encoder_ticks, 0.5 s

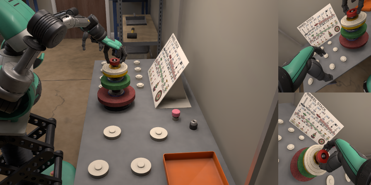R joints 157 4 -119 94 107 -64 86, 503 84 1036, -1 1 -100, 100 -7 -1, 44, tips 12 15 124, 23 75 125, 6 75 125, -10 43 56, -22 42 51. L joints 110 106 -76 125 106 -71 9, 407 353 999, -4 -16 -99, -97 26 0, 80, tips 15 1 124, 24 -94 125, 6 -95 125, -10 -40 66, -22 -39 59. Torso joints 168. Base. Camera 371 -1066 1574, 18 83 -53, 98 -21 0
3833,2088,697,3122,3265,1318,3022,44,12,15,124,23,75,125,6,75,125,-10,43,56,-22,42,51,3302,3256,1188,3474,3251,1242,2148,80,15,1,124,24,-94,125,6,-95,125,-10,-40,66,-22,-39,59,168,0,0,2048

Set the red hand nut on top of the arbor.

3681,1974,829,2913,3204,922,3365,29,21,45,117,22,60,122,6,62,121,-10,42,56,-21,42,51,3303,3259,1187,3474,3253,1243,2145,80,15,1,124,24,-94,125,6,-95,125,-10,-40,65,-21,-40,60,168,0,0,2048
